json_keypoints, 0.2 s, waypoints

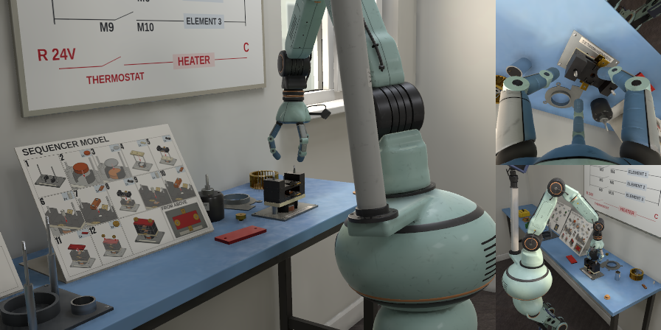R 346 -203 152, 0 6 -100, -2 100 6, 67, tips 0 -41 146, 36 21 147, -36 21 146. Base. Camera -560 1165 445, 60 -77 -19, -79 -61 -4
{"arm": {"points": [345.2, -209.4, 272.2, 346.5, -246.0, 150.0, 344.6, -159.6, 154.8], "thumb": [0.0, -40.9, 146.3], "index": [35.9, 20.7, 146.6], "middle": [-35.7, 21.0, 146.5]}, "base": [0.0, 0.0, 0.000]}

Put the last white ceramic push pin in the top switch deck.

{"arm": {"points": [345.4, -209.8, 271.9, 346.5, -246.1, 149.7, 344.7, -160.0, 154.5], "thumb": [0.0, -41.3, 146.3], "index": [35.9, 20.7, 146.5], "middle": [-36.2, 21.1, 146.4]}, "base": [0.0, -6.5, 0.000]}
